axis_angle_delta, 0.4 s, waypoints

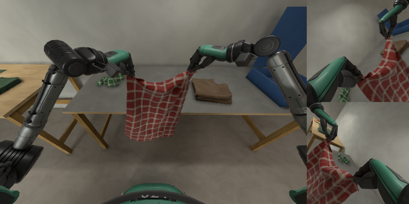R 529 -169 361, 31 35 -88, 60 65 47, 0, tips 19 44 125, 22 54 127, 5 44 124, -12 47 122, -28 49 109. L 487 92 360, 41 -22 -89, -79 41 -46, 0, tips 13 -45 124, 22 -49 125, 4 -49 126, -12 -47 122, -28 -49 110. Base. Head 0 42. Camera 107 0 577, 71 0 -71, 0 -100 0

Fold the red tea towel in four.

right position: -0.8 0.4 0.1; rotation: 0.13 -0.18 -0.97 7.9; thumb: 0.1 3.7 -2.3; index: -0.4 -2.7 -1.3; middle: 0.0 -0.7 -0.4; ring: 0.0 0.0 0.0; little: 0.0 0.1 0.0
left position: 2.0 3.5 -0.1; rotation: -0.15 -0.20 -0.97 4.8; gripper: 0.0; thumb: 0.8 -3.7 -2.2; index: -0.3 2.1 -1.1; middle: 0.2 1.3 -0.8; ring: 0.0 0.0 0.0; little: 0.0 0.0 0.0
base: 0.0 0.0 0.0
head: -0.2 0.0
